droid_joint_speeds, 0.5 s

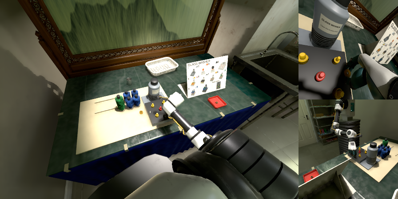R joints -3 29 97 0 -69 54, 416 -459 67, 0 1 -100, 70 -71 0, 18, tips 12 31 123, 24 64 125, 7 64 124, -10 43 56, -22 42 50. Torso joints 396. Base. Head -32 49. Camera 63 -46 745, 55 -34 -76, -52 -85 0

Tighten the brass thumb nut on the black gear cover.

[0.00, -0.01, -0.01, -0.02, -0.01, 0.03, 0.97, 0.003, 0.000, 0.000, 0.000, 0.000, 0.000, -0.001, -0.003, -0.002, 0.000, 0.000, 0.000, 0.000, 0.000, 0.000, 0.000, 0.000, 0.000, 0.000, 0.00, 0.00]
